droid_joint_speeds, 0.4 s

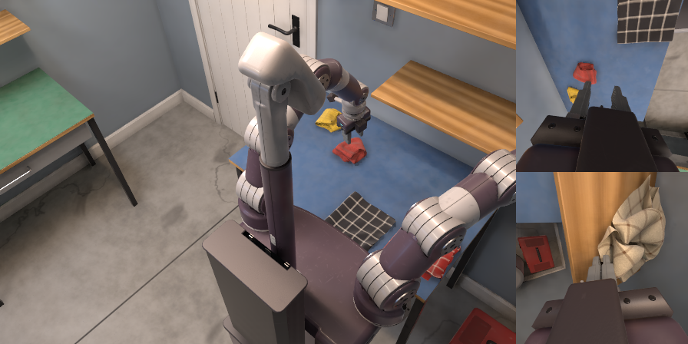R joints 18 33 26 58 37 33 -146, 677 -317 1120, 63 13 -76, 75 15 65, 6. L joints 0 17 29 92 -7 31 -99, 498 204 1038, 20 7 -98, -95 27 -17, 40. Torso joints 773. Base. Camera -377 -339 2066, 41 50 -76, 69 -71 -9

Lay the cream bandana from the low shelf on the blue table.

[0.00, 0.00, 0.00, 0.00, -0.02, 0.01, 0.01, 0.93, 0.00, 0.00, 0.00, 0.00, 0.00, 0.00, 0.00, 0.58, 0.000, 0.000, 0.000, 0.000]
